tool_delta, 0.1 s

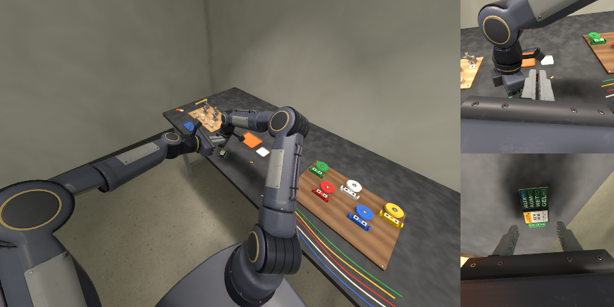R -51 603 630, -24 97 9, -37 0 -93, 64. L -40 433 507, 72 38 58, 57 17 -81, 4. Camera 1500, 0 71 70, 100 0 0

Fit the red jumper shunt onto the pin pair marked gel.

R501500499500500500500 L504494496501506501496
